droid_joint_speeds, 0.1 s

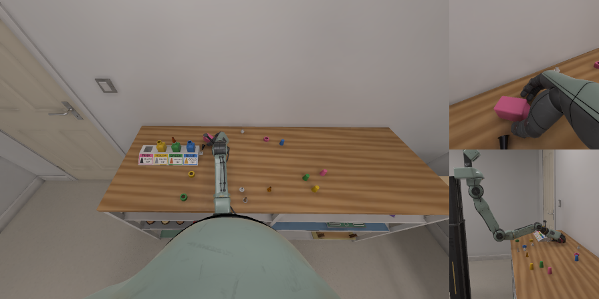R joints -8 18 87 -1 -50 60, 781 138 29, 42 57 -71, 81 -59 0, 65, tips 20 14 149, 31 98 150, 8 98 150, -14 48 79. Torso joints 663. Base. Head 5 50. Camera 107 6 758, 64 5 -77, 8 -100 0

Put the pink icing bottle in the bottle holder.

[-0.03, -0.03, 0.00, -0.11, 0.03, 0.13, 0.43, 0.000, 0.000, 0.000, 0.000, 0.000, 0.000, 0.000, 0.000, 0.000, 0.000, 0.000, 0.000, 0.000, 0.000, 0.000, 0.00, 0.00, 0.00]
